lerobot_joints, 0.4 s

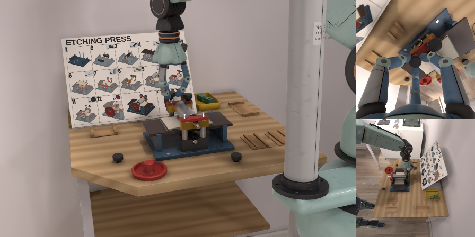R joints -27 37 85 -3 54 -167, 501 262 135, 0 0 -100, -96 -28 0, 22, tips 0 -20 146, 17 9 146, -16 9 146. Torso joints 308. Base. Camera -558 561 482, 89 -27 -36, -30 -95 -2
{"j1.pos": -27.5, "j2.pos": 36.8, "j3.pos": 84.8, "j4.pos": -3.2, "j5.pos": 53.7, "j6.pos": -167.2, "grip.pos": 16, "thumb_x.pos": 0.0, "thumb_y.pos": -19.5, "thumb_z.pos": 145.7, "index_x.pos": 16.8, "index_y.pos": 9.4, "index_z.pos": 145.7, "middle_x.pos": -16.0, "middle_y.pos": 9.2, "middle_z.pos": 145.8, "t1.pos": 307.6, "forward.pos": 0.0, "left.pos": 0.0, "turn_left.pos": 0.0}

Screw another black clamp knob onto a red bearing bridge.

{"j1.pos": -27.4, "j2.pos": 37.3, "j3.pos": 85.2, "j4.pos": -3.2, "j5.pos": 52.8, "j6.pos": -167.2, "grip.pos": 5, "thumb_x.pos": 0.0, "thumb_y.pos": -10.3, "thumb_z.pos": 141.3, "index_x.pos": 4.5, "index_y.pos": 2.3, "index_z.pos": 139.4, "middle_x.pos": -3.4, "middle_y.pos": 2.0, "middle_z.pos": 139.3, "t1.pos": 307.6, "forward.pos": -0.2, "left.pos": -0.1, "turn_left.pos": 0.0}
